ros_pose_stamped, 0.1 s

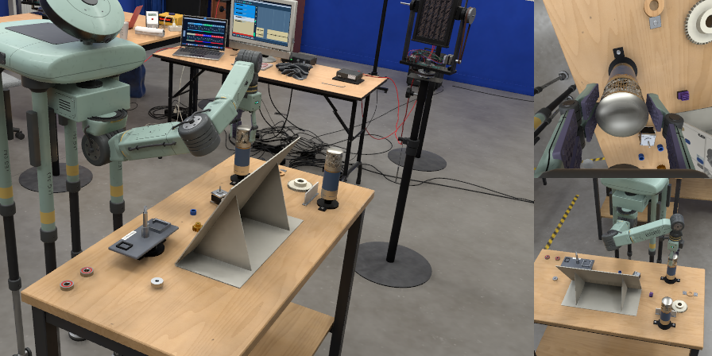R 472 372 1028, 0 0 -100, 100 -2 0, 59. Base. Camera 1653 -1153 1752, -52 74 -41, 79 60 8
pose: {position: {x: 0.4718, y: 0.3723, z: 1.0278}, orientation: {x: -0.713, y: -0.701, z: 0.001, w: 0.001}}
gripper: {position: 0.0592}
base: {forward: 0.0000, left: 0.0000, turn_left: 0.000}

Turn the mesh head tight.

pose: {position: {x: 0.4712, y: 0.3723, z: 1.0279}, orientation: {x: -0.679, y: -0.734, z: 0.001, w: 0.000}}
base: {forward: -0.0002, left: 0.0001, turn_left: 0.000}
